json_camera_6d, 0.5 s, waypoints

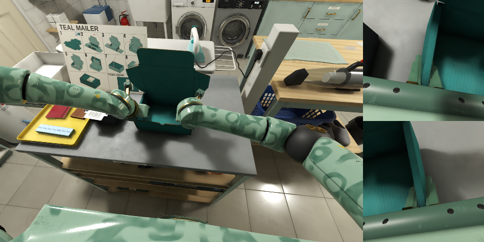R 46 -7 629, 8 7 99, 99 11 -8, 9. L -176 -37 651, 8 6 99, 99 13 -9, 9. Base. Head 6 53. Camera 526, 0 -60 -80
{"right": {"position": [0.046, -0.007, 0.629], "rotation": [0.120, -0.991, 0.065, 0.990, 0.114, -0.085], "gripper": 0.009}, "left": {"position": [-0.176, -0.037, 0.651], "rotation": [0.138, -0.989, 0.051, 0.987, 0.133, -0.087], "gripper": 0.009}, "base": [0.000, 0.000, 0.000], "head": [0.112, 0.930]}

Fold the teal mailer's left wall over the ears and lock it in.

{"right": {"position": [0.004, -0.028, 0.611], "rotation": [0.127, -0.978, 0.167, 0.990, 0.116, -0.078], "gripper": 0.027}, "left": {"position": [-0.213, -0.055, 0.636], "rotation": [0.148, -0.978, 0.145, 0.986, 0.134, -0.096], "gripper": 0.027}, "base": [0.000, 0.000, 0.001], "head": [0.112, 0.930]}
